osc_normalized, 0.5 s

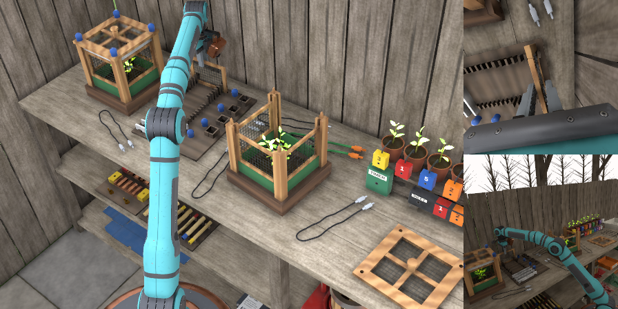R 836 483 975, 0 0 -100, 99 10 0, 19. Base. Camera -481 -971 2298, 51 52 -69, 66 -75 -9

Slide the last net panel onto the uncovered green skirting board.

[-0.004, 0.001, -0.037, 0.000, 0.000, 0.000, 0.65, 0.000, 0.000, 0.000]
